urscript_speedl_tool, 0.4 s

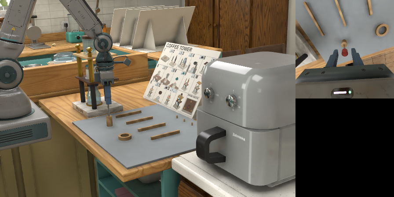R -175 415 1469, 0 100 0, 21 0 -98, 38. Base. Camera 1422, -1 27 96, 100 5 0

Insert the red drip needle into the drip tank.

speedl(in_tool([0.000, 0.000, -0.014, 0.01, 0.01, 0.00]), a=5)
rq_move(254)
set_base([0.000, 0.000, 0.000])
